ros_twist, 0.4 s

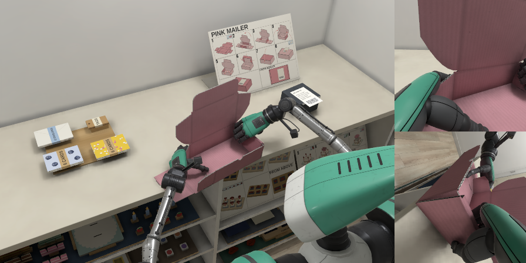R 733 -122 829, 51 12 -85, -19 98 2, 12, tips 15 34 124, 21 61 126, 4 61 125, -13 59 122, -27 58 109. L 709 88 815, 22 -71 -66, -96 -5 -27, 88, tips 35 5 123, 21 -98 125, 4 -98 125, -12 -99 122, -28 -99 105. Base. Camera -242 546 1890, 67 -33 -66, -42 -91 2

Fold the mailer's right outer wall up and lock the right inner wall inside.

right_twist: {linear: {x: 0.002, y: -0.002, z: 0.005}, angular: {x: 0.31, y: 0.07, z: 0.00}}
right_gripper: {position: 0.000}
right_thumb: {thumb_x: 0.005, thumb_y: 0.034, thumb_z: -0.018}
right_index: {index_x: 0.000, index_y: -0.017, index_z: -0.006}
right_middle: {middle_x: 0.000, middle_y: -0.013, middle_z: -0.003}
right_ring: {ring_x: -0.001, ring_y: -0.007, ring_z: -0.004}
right_little: {little_x: 0.000, little_y: -0.006, little_z: -0.002}
left_twist: {linear: {x: 0.000, y: 0.000, z: 0.000}, angular: {x: 0.00, y: 0.00, z: 0.00}}
left_gripper: {position: 0.096}
left_thumb: {thumb_x: 0.000, thumb_y: 0.000, thumb_z: 0.000}
left_index: {index_x: 0.000, index_y: 0.000, index_z: 0.000}
left_middle: {middle_x: 0.000, middle_y: 0.000, middle_z: 0.000}
left_ring: {ring_x: 0.000, ring_y: 0.000, ring_z: 0.000}
left_little: {little_x: 0.000, little_y: 0.000, little_z: 0.000}
cmd_vel: {linear: {x: 0.000, y: 0.000}, angular: {z: 0.000}}
